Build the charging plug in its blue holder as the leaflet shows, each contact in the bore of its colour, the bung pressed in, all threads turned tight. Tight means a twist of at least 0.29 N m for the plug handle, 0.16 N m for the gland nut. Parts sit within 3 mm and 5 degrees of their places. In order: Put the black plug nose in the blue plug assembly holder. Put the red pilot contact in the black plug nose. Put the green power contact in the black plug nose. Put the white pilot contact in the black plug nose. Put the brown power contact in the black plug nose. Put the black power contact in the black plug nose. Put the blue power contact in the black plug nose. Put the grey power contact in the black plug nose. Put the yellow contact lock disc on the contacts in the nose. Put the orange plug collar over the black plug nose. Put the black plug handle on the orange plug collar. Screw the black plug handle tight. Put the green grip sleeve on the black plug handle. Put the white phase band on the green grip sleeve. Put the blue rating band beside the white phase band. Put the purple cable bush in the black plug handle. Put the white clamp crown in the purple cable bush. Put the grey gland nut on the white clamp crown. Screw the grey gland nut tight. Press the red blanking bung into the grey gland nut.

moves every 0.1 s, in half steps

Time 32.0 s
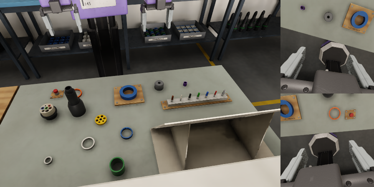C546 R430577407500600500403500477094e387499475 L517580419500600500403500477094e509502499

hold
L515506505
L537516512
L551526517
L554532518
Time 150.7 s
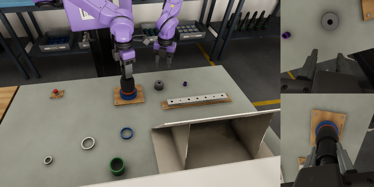C546 R486617391500600500456500590039e415525418 L528630419500600500407500537042e553515472

hold
R499500498500504500535
hold
R500500500
hold
hold
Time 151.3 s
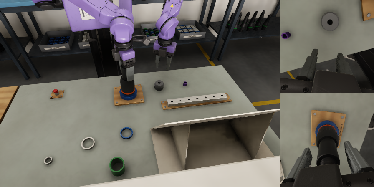C546 R486617391500600500459500591074e415525418 L528630419500600500407500537042e553515472

R498484501500498500500e490496497
R497460499500494500500e483486500
R479458491500478500500e467486493
R454480479498456501500e449494483
R428510468500430500500e430512467
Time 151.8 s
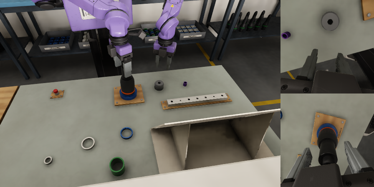C546 R481611389500600500443500582074e410523417 L529630419500600500407500537042e553515472

R414532460500412500500e418526458
R417540461500412500500e420534460
R428540468500426500500e432534468
R450528481500452500500e454524481
R475514490501476502500e477512491
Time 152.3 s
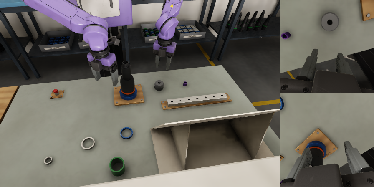C546 R465619381501600500408501539074e393529409 L528630419500600500407500537042e553515472

Re495504498
hold
hold
hold
R498500501 B504500505
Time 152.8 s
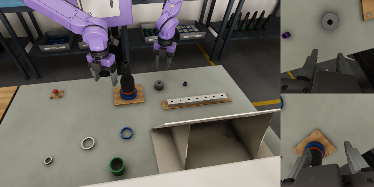C546 R464619381500600500407500537074e393530409 L528630419500600500407500537042e553515472

B515500519
R502500499 B530501537
L505504496 B542502553
R510506492 B551503562
L506504498501500502500 B555503566
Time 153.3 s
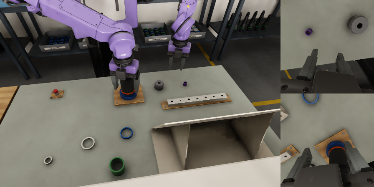C546 R491619368500600500402500521074e412530387 L547630416500600500402500521042e561515472

B553503564
B546503557
B536502544
B522501526
R494498502
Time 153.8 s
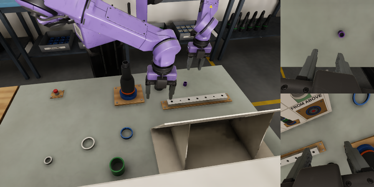C546 R519619359499600501400499505074e441530363 L567631416499600500400499505042e572515474

R490496502 L492496501
hold
hold
hold
R483500468500496500500
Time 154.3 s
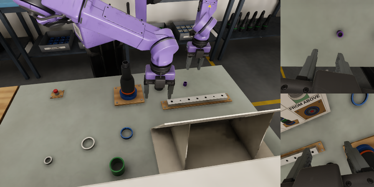C546 R517619359500600500400500506074e440530363 L566630416500600500400500506042e572515474

R459496436500492500500
R436492409500488500500e437514470
R429494397500484500500e433520470
R429496392500482500500e434524472
R431496391500480500500e440524478
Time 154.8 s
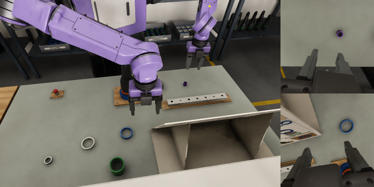C546 R504618340500600500400500496074e428533357 L565630416500600500400500506042e572515474

R431498391500482500500e448526481
R429502392500482500500e455530483
R427512393498482501500e461536483
R429526397498480501500e470540483
R436550405498482501500e481548484 L499500498
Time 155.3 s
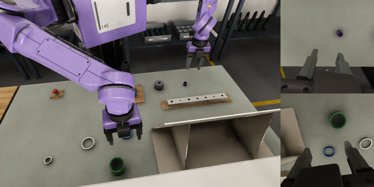C546 R486621313500600501402500479074e417540353 L565630416500600500400500506042e572515474

R447568417498484501500e494552485
R464580445498488501500e503554486
R483580472498490501500
R495556493
hold
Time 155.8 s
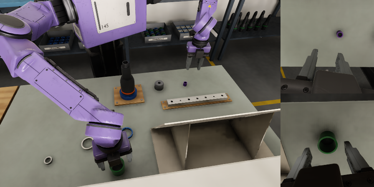C546 R480636303500600500404500471074e417551351 L565630416500600500400500506042e572515474

hold
R503498501 L501500502
hold
R502500499
R500504500
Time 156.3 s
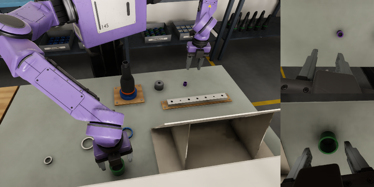C546 R480636304500600500404500471074e417551351 L565630416500600500400500506042e572515474

R498522501
R497542499
R497552499
R497546499
R498528501
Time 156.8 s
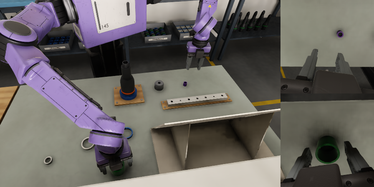C546 R480645303500600500404500471074e419555350 L566630416500600500400500506042e572515474

hold
R500502500
R500500500
hold
R500500500500500500460
R500500500500500500460
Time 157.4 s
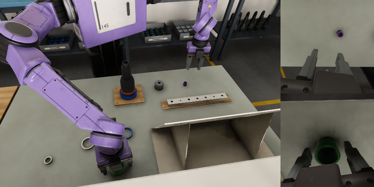C546 R480646303500600500404500471063e419556350 L566630416500600500400500506042e572515474

R500498500500500500460
R500500500500500500490
R500494500500500500490
R501466502500500500490
R500430504e482466503
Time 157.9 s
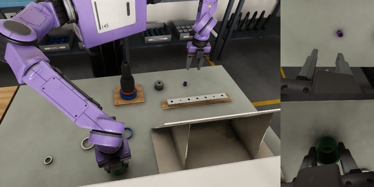C546 R480643304500600500404500471049e419555350 L566630416500600500400500506042e572515474

R501400515e471452507
R502386527e468444510
R503384542e467436515
R503388554e468438517
R504398567
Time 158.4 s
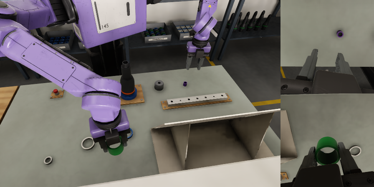C546 R480618312500600499404500471049e411542353 L565630416500600500400500506042e572515474

R503404576
R505412586
R506420594e471452524
R506430600
R506436605
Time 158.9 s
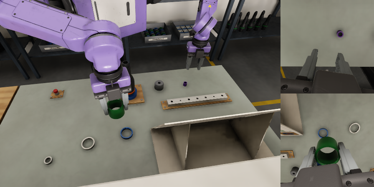C546 R482600330500600499404500471049e404530358 L565630416500600500400500506042e572515474

R507442609
R507448613e485460529
R508456617e489464528
R507462619e495466527
R507470619e502462527
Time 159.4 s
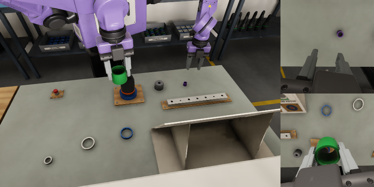C546 R483588358500600499404500471049e401520365 L565630416500600500400500506042e572515474

R507476621e506464528
R508486623
R508498623
R508520612
R506540596e533484509
